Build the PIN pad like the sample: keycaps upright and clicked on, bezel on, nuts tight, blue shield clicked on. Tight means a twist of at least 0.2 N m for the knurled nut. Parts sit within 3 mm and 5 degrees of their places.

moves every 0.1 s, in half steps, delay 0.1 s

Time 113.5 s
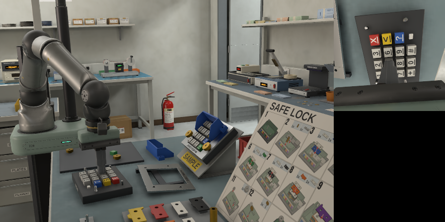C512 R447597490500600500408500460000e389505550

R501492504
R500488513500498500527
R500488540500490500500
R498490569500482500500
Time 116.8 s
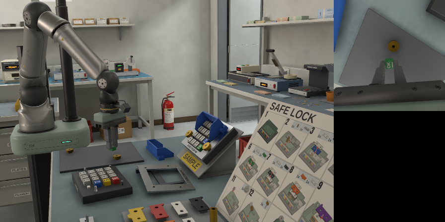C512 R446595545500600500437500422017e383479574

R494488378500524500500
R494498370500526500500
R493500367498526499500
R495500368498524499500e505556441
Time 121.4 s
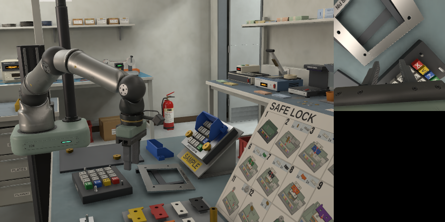C512 R472595497493600502473500404043e404518551

R579512568507432504500
R562522554507446504500
R536524531504468501500
R515518513503486499500
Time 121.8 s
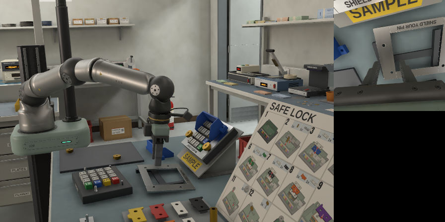C512 R488598511489599503520505402043e417529557

R503508503
R500504500
hold
hold
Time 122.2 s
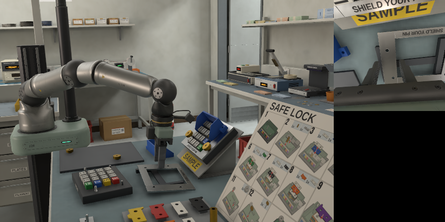C512 R489600512490599503523506403043e419531558

R497510501
R495516503498498499500
R496514501
R500508500500500500500
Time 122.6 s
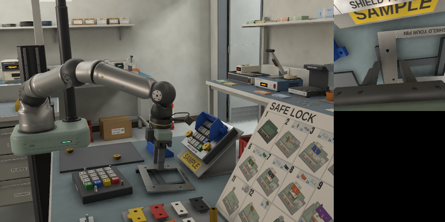C512 R488602512490599502524505403043e418529557

hold
R500502500500500500479
hold
hold
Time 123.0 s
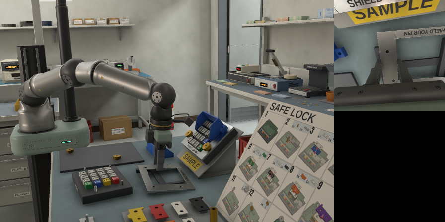C512 R488603512490599503524505403034e418530557

hold
R500498500
R501484498500502500500
R499468496498508499500
R495454490496522499500
R487446481494536498500e487478494
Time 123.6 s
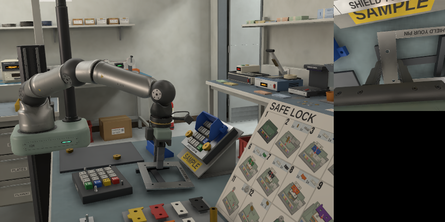C512 R488600511490599503521505402034e418529557

R480460472492550498500
R475478468492562498500
R475492468492566498500
R475498467492566498500
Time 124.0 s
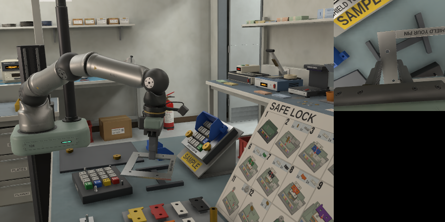C512 R484591506492600501484500401034e414524556

R473498466492566498500
R475498467492566498500
R475500467492566498500
R473500466493566496500
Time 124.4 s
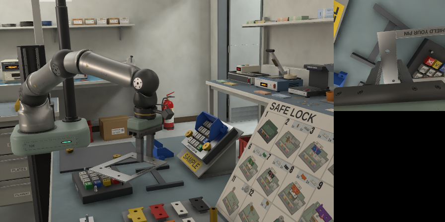C512 R478591499494600500437496422034e410521554

R473498466493566496500
R475498467493566496500
R475500468495566496500
R473498468496566494500
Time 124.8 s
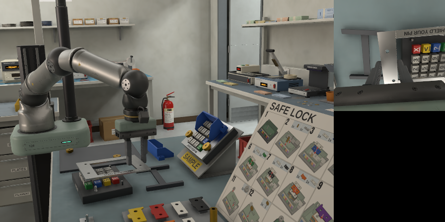C512 R472591491497600497407496464034e407519553

R473498466496566494500
R475498467496566494500
R475498468497566495500
R473498468497566495500
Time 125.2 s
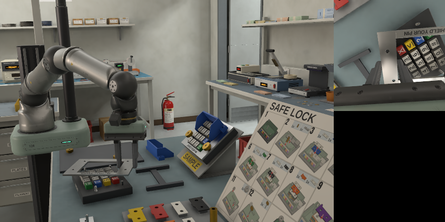C512 R466591484500600495401501515034e405518552

R473500466497566495500
R475500467498566493500
R475500468498566493500e485504487
R473498468498566493500e485504487
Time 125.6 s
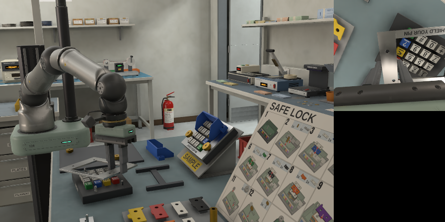C512 R461591477502600493422506562034e403518550

R478500472500556494500e490506492
R483502480500542494500e496504492
R489504488501526498500
R496502494500512500500
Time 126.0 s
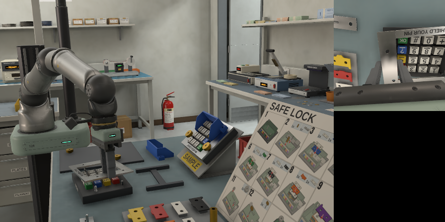C512 R456592471504600491455510589034e400519548

hold
hold
R497502501502500501500
R497506501
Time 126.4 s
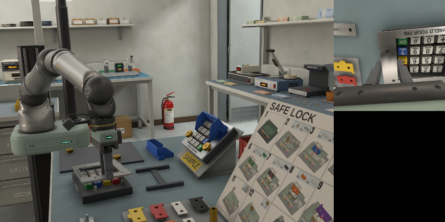C512 R455592470504599491460510591034e401520548

R497510501
R497512501
R500512500
R500510500
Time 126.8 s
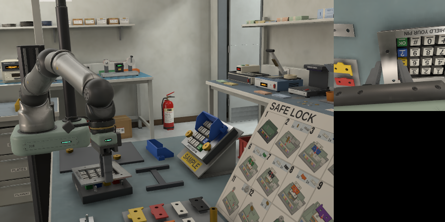C512 R455594470503600491460509591034e401520548

R500510500
R500506500
R500502500
hold
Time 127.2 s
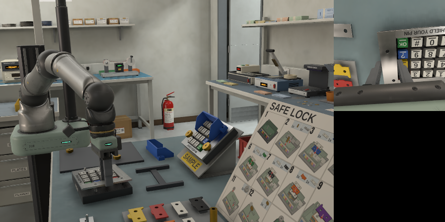C512 R455596470503600491460509591034e401521547

hold
R499500502500500500515
R499500502500500500506
hold
hold
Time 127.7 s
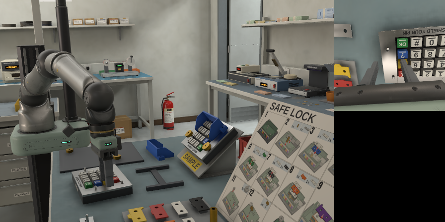C512 R455596470503600491460509591041e401521547

R500498500
R500492500
R499490502
R500490506500496500500
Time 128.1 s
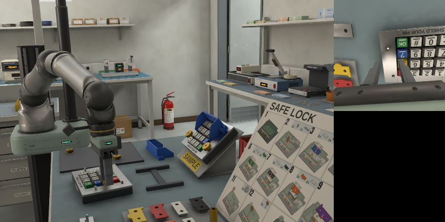C512 R455595470503600491460509591040e401521547

R498494525499480502500
R496496549499458504500
R496496577501436504500
R495498599502418507500
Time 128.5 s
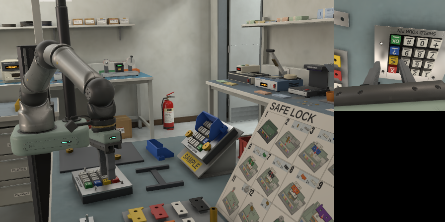C512 R454594478503600492440509579040e399513550

R493498611501408509500
R494498616501406509500
R494500616504406508495
R494500616504404506500e465454524
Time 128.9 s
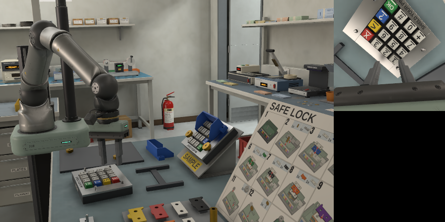C512 R453594503502600495402503522040e393496559

R492502615504404506500e466460520
R492502613504404506500e474466523
R495508604504414506500e481476519
R495518587503428503500
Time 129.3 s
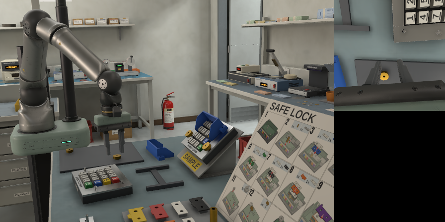C512 R452594528501600498413500451035e386487565

R497524560504450501500
R500522532502474501500
R501516511502490501500
hold
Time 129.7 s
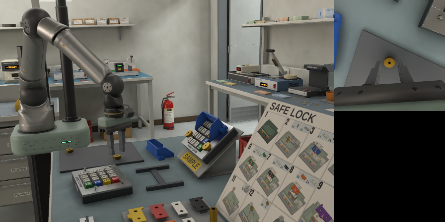C512 R452599539500600500433500426035e385485567

R500502500
hold
hold
R498506499
R496514499
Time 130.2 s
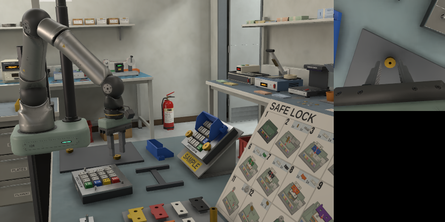C512 R452600539500600500433500426035e385486566

R498512499
R500508500
hold
R500502500500498500477
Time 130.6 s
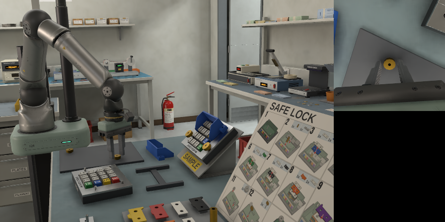C512 R451602539500600500433500426035e386487565

hold
hold
hold
R501498498
R499486497500498500500
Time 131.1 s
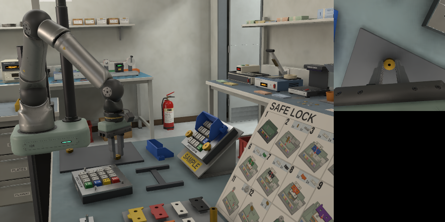C512 R451602539500600500434500425024e386487565

R497470495500492500500
R491458482500474500500
R485456468500454500500
R480470458500434500500
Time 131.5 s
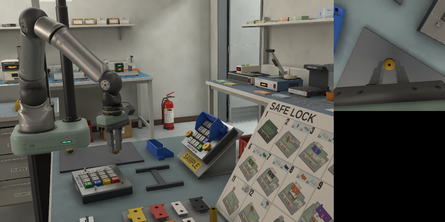C512 R450595536500600500445500416024e383485566

R478486451500422500500
R476496446500416500500
R474498443500414500500e462528456
R474500445500416500500e462532456
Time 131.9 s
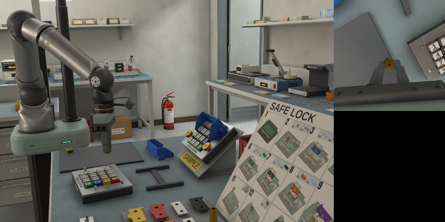C512 R445592526500600500502500400024e375487560

R474500443500416500500e464530461
R476500446498414499500e466530463
R476502446498414499500e468534464
R476500446500416500500e469536467
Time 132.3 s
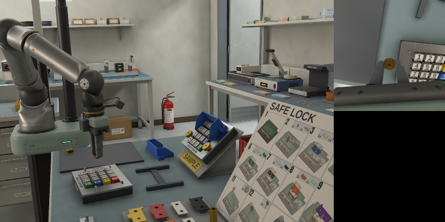C512 R439592513500600500563500422024e366494551

R476500446500418500500e471536467
R480502453498428499500
R484504465498444499500
R490504480500466500500
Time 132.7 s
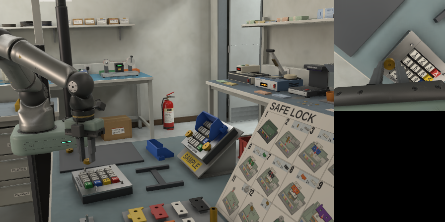C512 R434592502500600500595500469024e360502544

R497504491500486500500
hold
R500502500499498502500
hold
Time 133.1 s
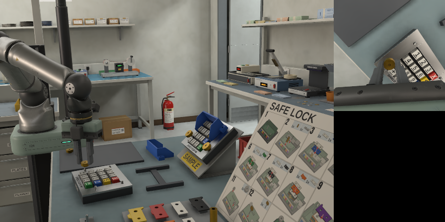C512 R433593500500600500598500480024e359504542

R500500500500500500500
hold
R497502501
R497506501
R498508499
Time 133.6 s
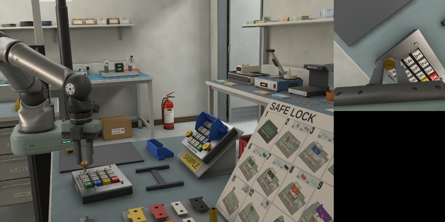C512 R433594501500600500598500480024e359504542

R498510499
R500510500
R500510500500508500500
R500508500500546500500
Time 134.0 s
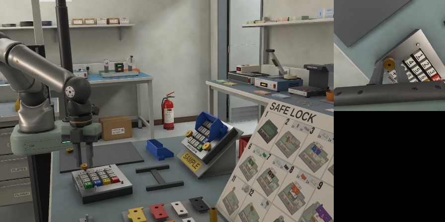C512 R433596500500600500598500479024e359505542

R500504500500588500500
R500504500500608500500e520480515
R500504500500612500500
R500504500500612500500
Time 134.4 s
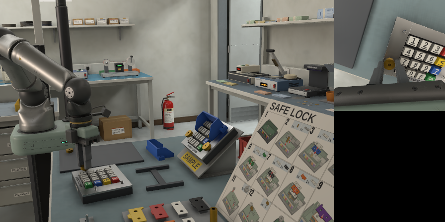C512 R433596501500600500565500424024e362502544

R500504500500612500500
R499504502500612500500
R499504502500614500500e525486519
R499504502502612501500
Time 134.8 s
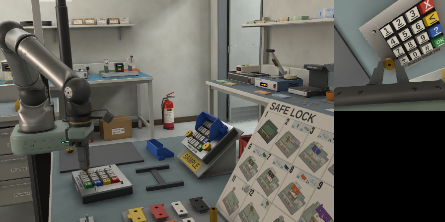C512 R433596501500600500485500401024e368496549

R499504502502612501500
R499504502500612500500
R499502502500612500500
R499502502502612501500
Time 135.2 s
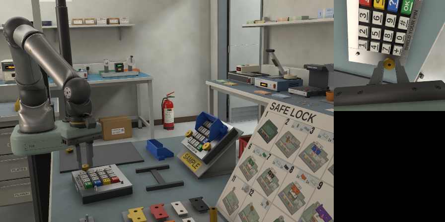C512 R433596501500600500415500447024e374493553

R500502500502612501500
R500502500500612500500e525494514
R500502500500612500500
R500502500500610500500
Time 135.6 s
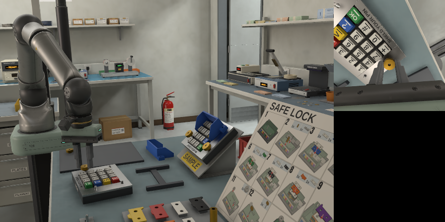C512 R433596501500600500404500529024e380491558

R500502500500610500500
R500502500500612500500
R500502500500612500500
R500500500500610500500
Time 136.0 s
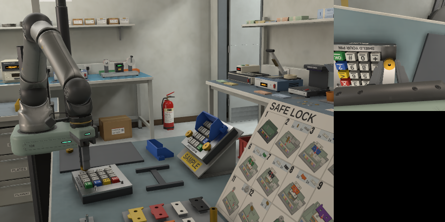C512 R433596501500600500460500591024e386490562

R500500500500610500500
R500500500500610500500e525502514
R500500500500606500500
R500500500500576500500
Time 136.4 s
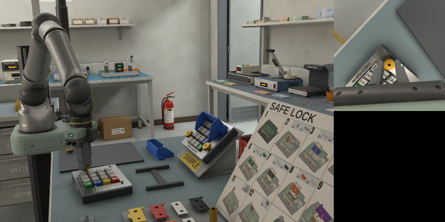C512 R433596501500600500541500591024e393490566

R500500500500544500500
R500500500500520500500
hold
hold
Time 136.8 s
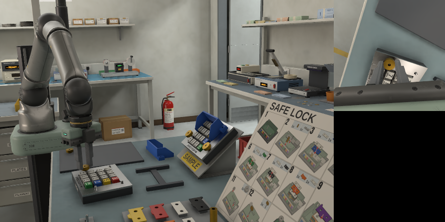C512 R433596500500600500567500575024e396490568

R500500500500500500514
R500500500500500500507
hold
hold
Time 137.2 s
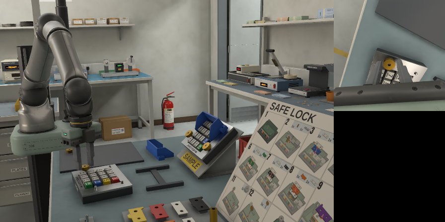C512 R433596500500600500567500575031e396490568

R500500500500492500500
R500500500500450500500
R500500500500406500500
R498500499500386500500
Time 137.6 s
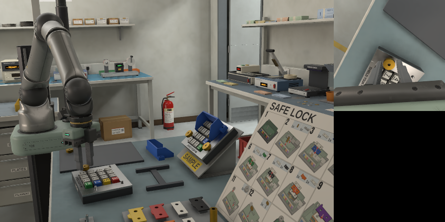C512 R433596500500600500545500589031e395490568

R500500500500382500500
R500500500500382500500e466500476
R500500500500384500500
R500500500500384500500
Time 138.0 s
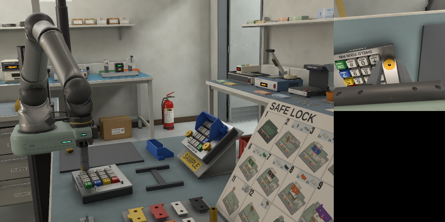C512 R433596500500600500458500591031e388490563

R499500502500384500500
R500500500500384500500
R500500500500384500500
R500500500500384500500e468512475
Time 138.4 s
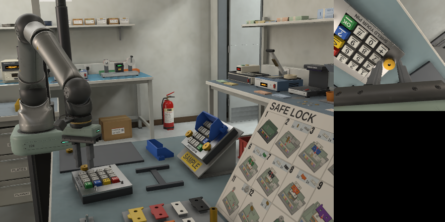C512 R433596501500600500403501524031e382490559

R500500500499382502500
R498500499499382502500
R500500500500384500500
R500500500502384501500e468518475
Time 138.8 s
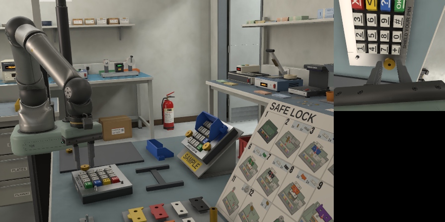C512 R433596501500600500421500439031e375493554

R500500500502384501500
R501500498500384500500
R500500500500384500500
R500502500500384500500
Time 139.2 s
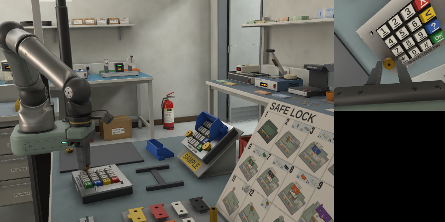C512 R433596501500600500499500400031e368497549

R500502500500384500500e470524475
R500500500500384500500
R500500500500384500500
R500500500500382500500
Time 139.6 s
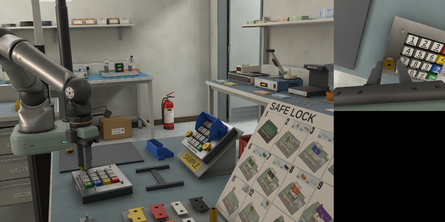C512 R433596500500600500577500436031e362502544

R500500500500390500500
R500500500500420500500e480522485
R502500501500456500481
R500502500500482500500
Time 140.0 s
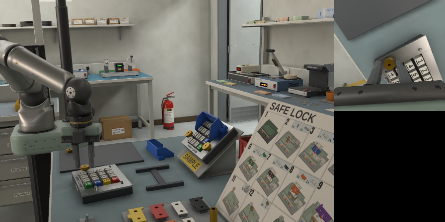C512 R433596501500600500600500501027e358506541

hold
hold
R500500500500508500500
R500500500500550500500
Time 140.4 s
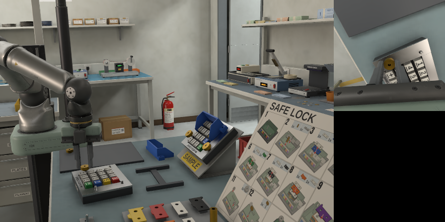C512 R433596501500600500600500505024e357507540

R500500500500594500500
R500502500500612500500
R500502500500616500500e522478518
R500502500500618500500
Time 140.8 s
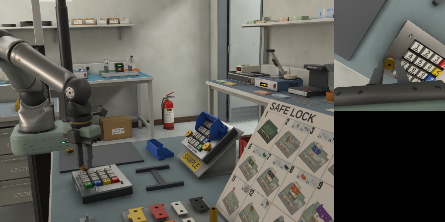C512 R433596501500600500580500440024e361503543

R500502500500618500500
R500502500500616500500
R500502500500616500500
R500502500500616500500
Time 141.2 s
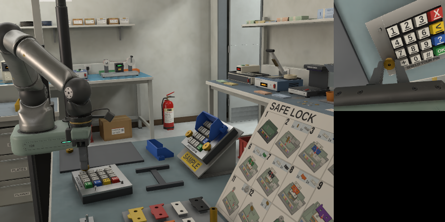C512 R433596501500600500502500400024e367498548

R500502500500616500500e525486519
R500502500500618500500
R500502500500618500500
R500502500500616500500
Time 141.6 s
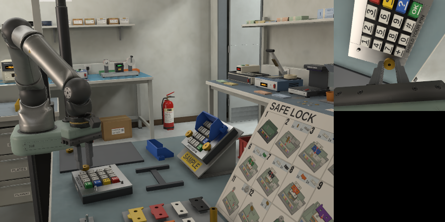C512 R433596501500600500423500436024e373494552

R500502500500616500500
R500502500500616500500e526492517
R500502500500618500500
R500502500500618500500
